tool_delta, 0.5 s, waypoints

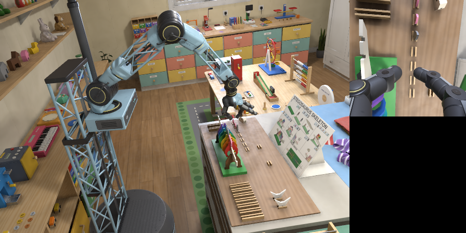R 252 892 1532, 10 97 22, 99 -11 7, 19, tips 0 -22 176, 30 123 158, 0 20 178, -30 123 159. Camera 1071, -6 48 87, 99 12 0

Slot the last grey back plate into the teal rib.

R560532581500500499501t500500500i500502498m500500500r500503497
